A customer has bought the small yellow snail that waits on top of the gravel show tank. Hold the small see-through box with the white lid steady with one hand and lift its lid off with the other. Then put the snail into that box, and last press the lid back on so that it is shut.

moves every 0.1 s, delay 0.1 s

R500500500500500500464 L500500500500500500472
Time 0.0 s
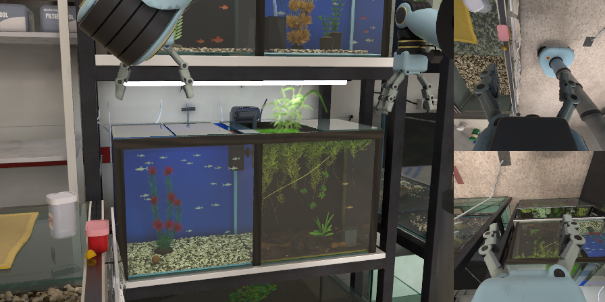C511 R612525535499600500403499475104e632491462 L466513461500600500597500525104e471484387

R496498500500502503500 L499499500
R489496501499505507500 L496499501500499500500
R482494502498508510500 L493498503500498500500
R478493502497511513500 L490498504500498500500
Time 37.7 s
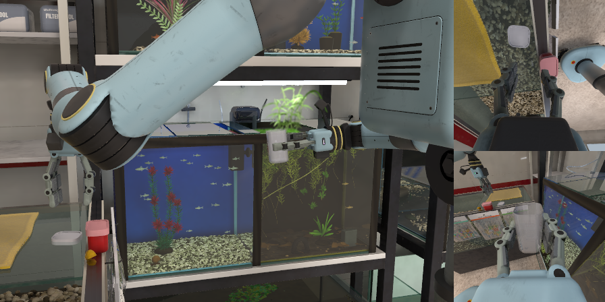C511 R531548543401511496497504600042e617523473 L425563464498600500600502504046e460517393

L521499466500497498500
L517499473
L512499481499498498500
L509500488
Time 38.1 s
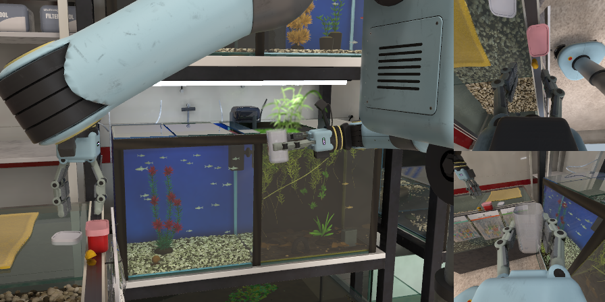C511 R531548543401511497497504600042e617523473 L434562450499600501600501507046e452504372

L504500494
hold
hold
hold
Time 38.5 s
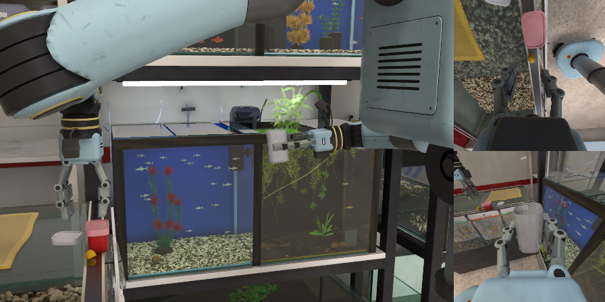C511 R531548543401511497497504600042e617523473 L436562447500600500600500508046e450499369

L502509500
L502519500
L503529500
L503534500
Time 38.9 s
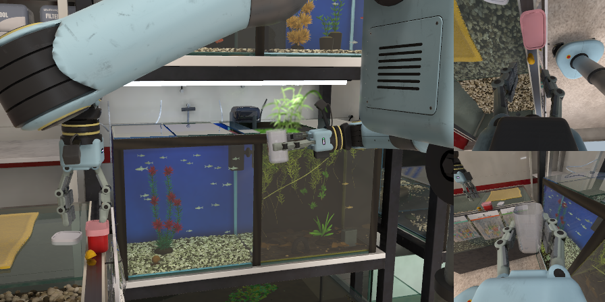C511 R531548543401511497497504600042e617523473 L436566447500600500600500508046e452503369

L503533500
L502527500
L500519500
L500513499
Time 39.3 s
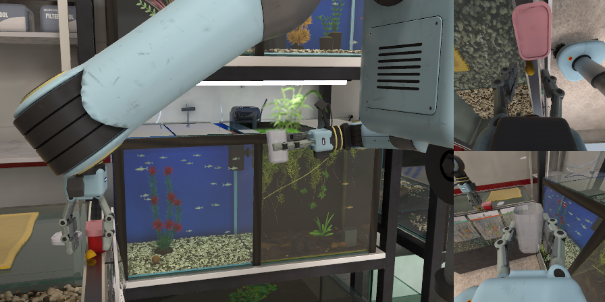C511 R531548543401512497497504600042e617523473 L437579447501600499600499508046e459515371

L500506499
hold
hold
L501499500500500501474
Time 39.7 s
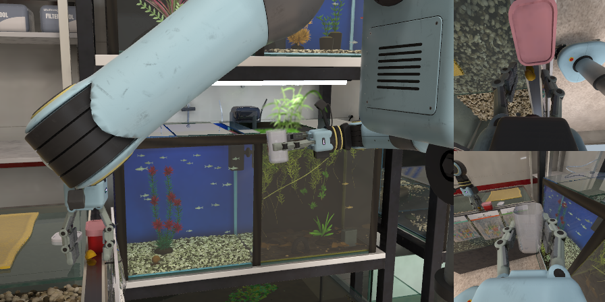C511 R531548543401511497497504600042e617523473 L437583447500600500600500508046e461517371

hold
hold
L500500500
hold
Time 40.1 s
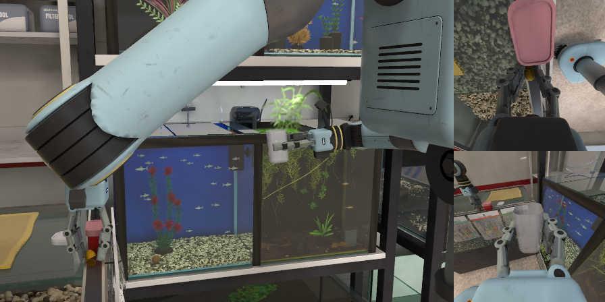C511 R531548543401511497497504600042e617523473 L437583447499600500600501508022e461517371

hold
L500498500
L500490500
L500479500
L500465501501500500500
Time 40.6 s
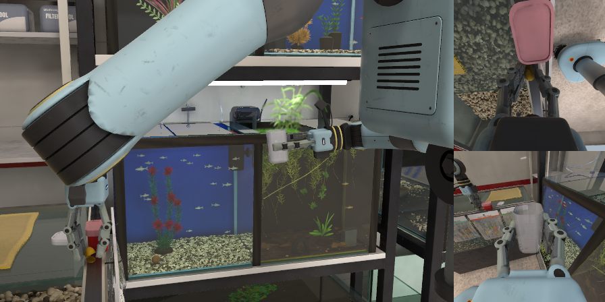C511 R531548543401511497497504600042e617523473 L437580447500600500600500508022e460516371

L499456504502499500500
L496454517505495500500
L494458532508490501500
L492466542511487502500
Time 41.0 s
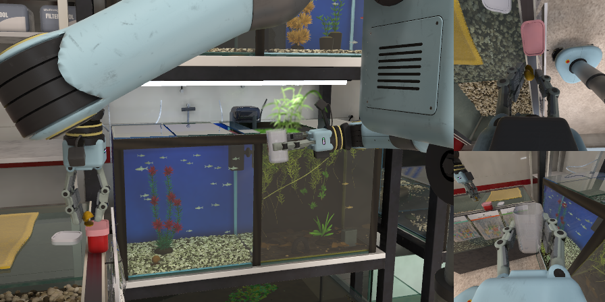C511 R531548543401511497497504600042e617523473 L436563452499600505599501513022e453504370

L493473546513486502500
L500478549512488500500
L509481551510490498500
L519484552507493496500
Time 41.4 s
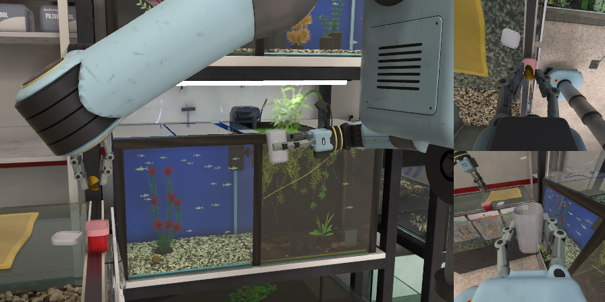C511 R531548543401512497497504600042e617523473 L435552471496598520595498530022e455510381

R501500500 L525486551506496496500
L530486549504498495500
L533487546502500495500
L535487544501501495500
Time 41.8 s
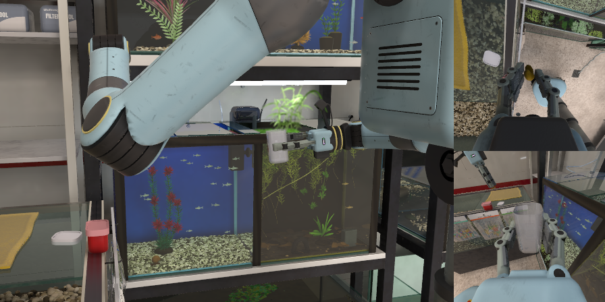C511 R531548543401512497497504600042e617524473 L445546491502596526593489535022e465521403

L537488542501502495500
L539488541500502495500
L540489539499503495500
L541489538498504495500
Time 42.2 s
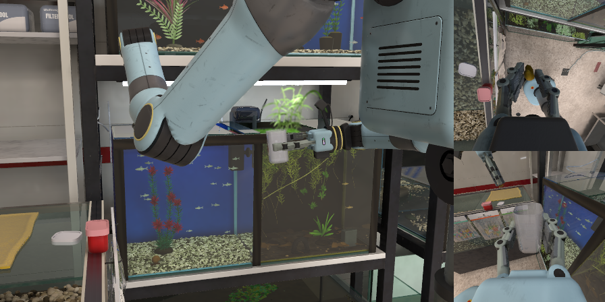C511 R531548543401511497497504600042e617524473 L461542509510596526593482533022e478523424

L542489536498505496500
L544489534497505497500
L546489532496505498500
L547489530496506498500
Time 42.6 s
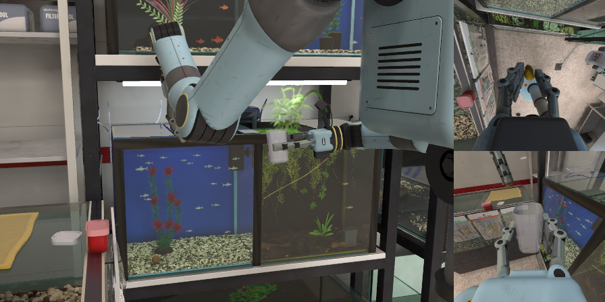C511 R531548543401511497497504600042e617523473 L479538523517596521594478527022e492518442

L547489528496507499500
L548489526495507500500
L549489524495507501500
L551489521495508502500
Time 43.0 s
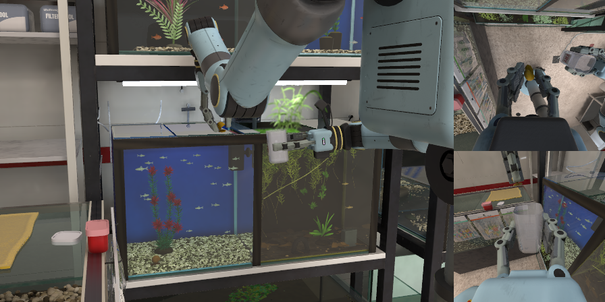C511 R531548543401511497497504600042e617523473 L499533535519597512596479520022e506509456

L550489518495508502500
L547489514495508503500
L542490510495507504500
L535492506496506504500
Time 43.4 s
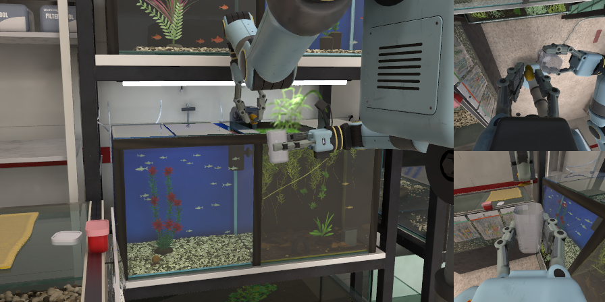C511 R531548543401511497497504600042e617523473 L519529542516599502598484510022e519497465

L528493504497505503500
L520495503498504502500
L513497502499503502500
L506498500
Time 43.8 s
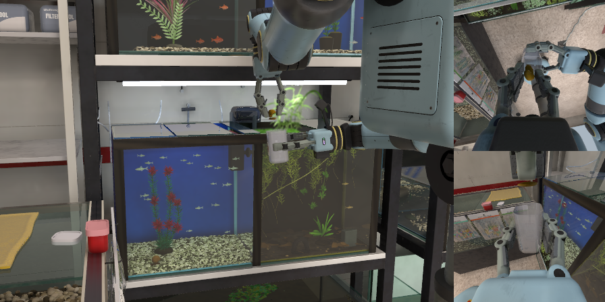C511 R531548543401511497497504600042e617523473 L529527544512599496599489504022e527488468

hold
hold
hold
L501506499
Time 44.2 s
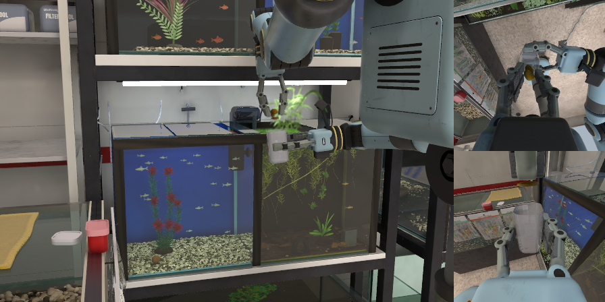C511 R531548543401511497497504600042e617523473 L530527544511599496599489503022e528487469

L502512499
L503517499
L503516499
L502514499
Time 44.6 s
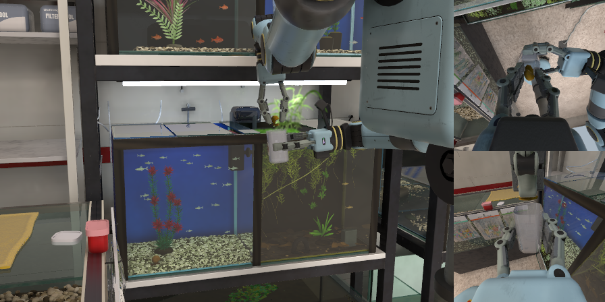C511 R531548543401511497497504600042e617523473 L531532544511599496599489503022e528489468

L501509499500500500511
hold
L500501499
hold
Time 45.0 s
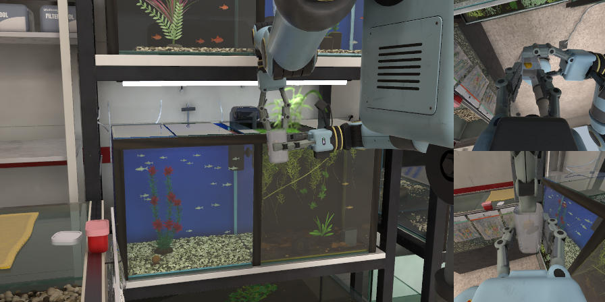C511 R531548543401511497497504600042e617523473 L531535544511599496599489503033e529491467

L500498499
L499490500
L494483500
L479485498500499498500
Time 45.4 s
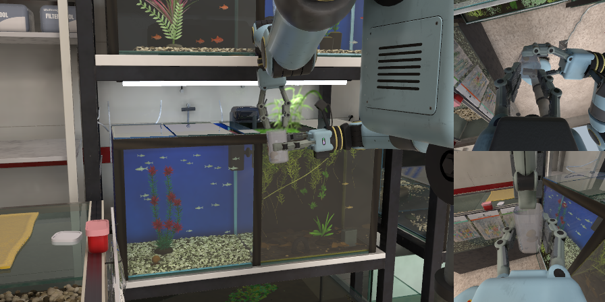C511 R531548543401511497497504600042e617523473 L531533544511599496599489503033e529491468

L463494495
L452506492500499497500
L450515489501499497500
L450518486
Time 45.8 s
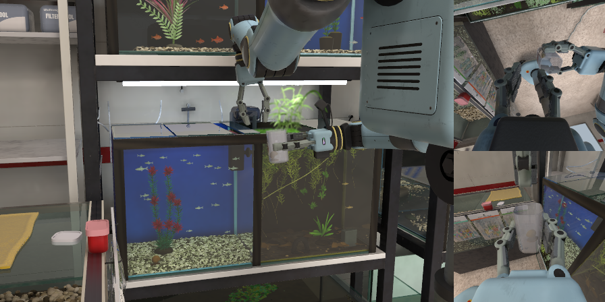C511 R531548543401511497497504600042e617523473 L516532542515599496599486505033e521491467

L451519484501499499536
L452519482
L452519480
L452518479
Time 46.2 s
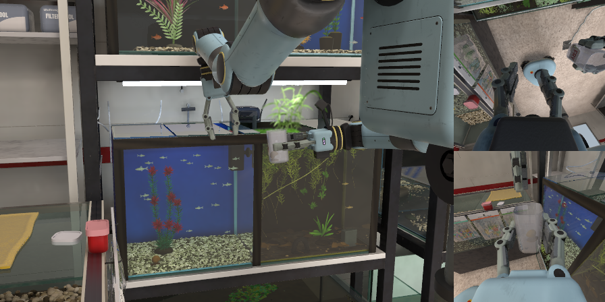C511 R531548543401511497497504600042e617523473 L495540535516599498599484505051e508499462

L453518477501499500500
L454517476
L454518474501500501500
L454517473501500502500
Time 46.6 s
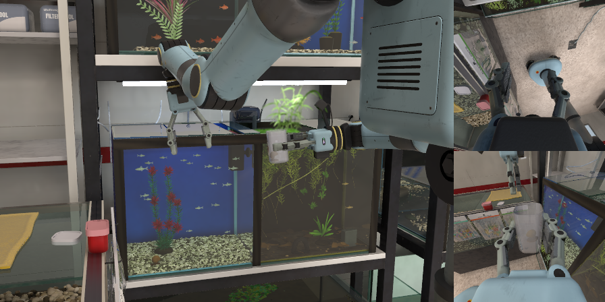C511 R531548543401511497497504600042e617523473 L475548526517599499598484506069e497506455

L456518471
L456517470500500502500
L457517469500501503500
L458517469501501503500
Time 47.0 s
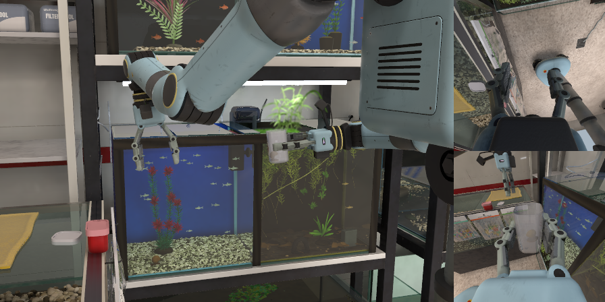C511 R531548543401511497497504600042e617523473 L457556514514599499599486505069e486510445

L458517468501501503500
L458517466500501504500
L459517466500501504500
L460517465500501504500
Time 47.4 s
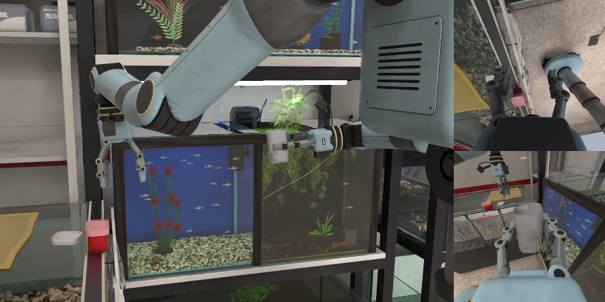C511 R531548543401511497497504600042e617523473 L439563501509600500599491504069e477514435

L462516465500501504500
L465515467500502504500
L469513471500502504500
L475511477500501504500
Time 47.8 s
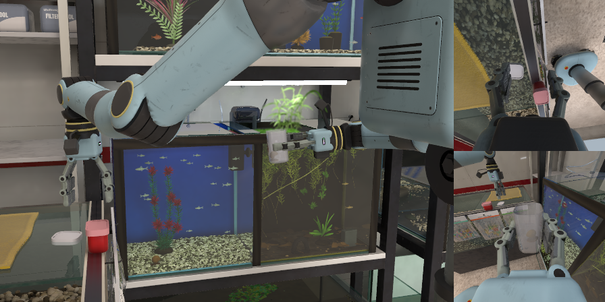C511 R531548543401511497497504600042e617523473 L423570487504600500600496501069e470515424

L481509481500501503500
L487506486500501502500
L491504490500501502500
hold
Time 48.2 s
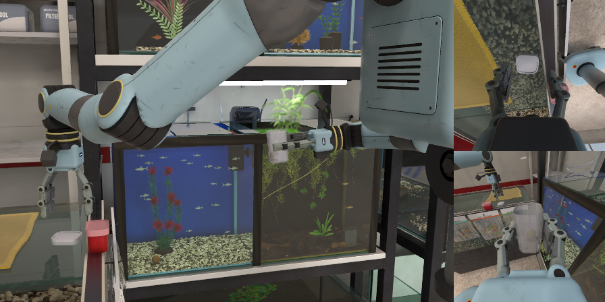C511 R531548543401511497497504600042e617523473 L416573480501600500600499500069e466515418

L499500499
L500499500
hold
L500500500
L501508500
L501516501
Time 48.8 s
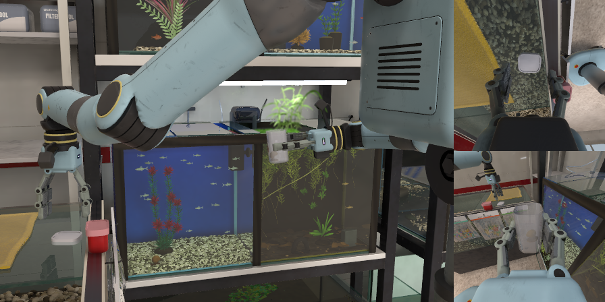C511 R531548543401511497497504600042e617523473 L415574479500600500600500499069e466515418

L501521501
L501521501
L501517500
L501511499
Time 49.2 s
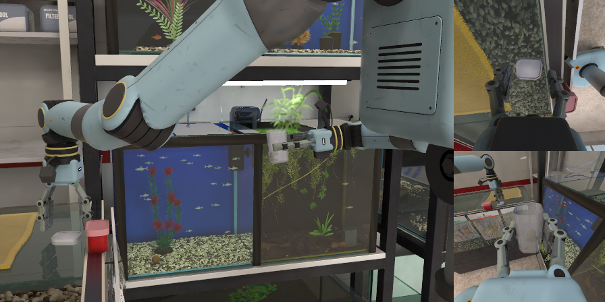C511 R531548543401512497497504600042e617524473 L415581480500600500600500499069e468516420

L500505499
hold
hold
L501499500500500500468
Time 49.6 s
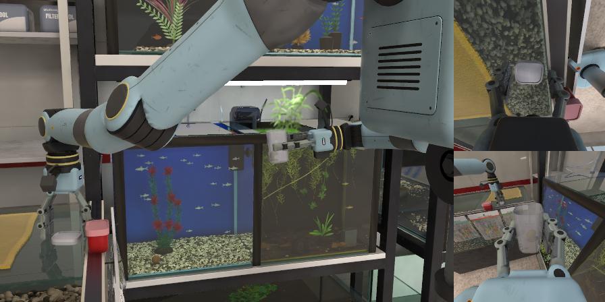C511 R531548543401511497497504600042e617523473 L415585480500600500600500500069e468516421

hold
hold
hold
hold
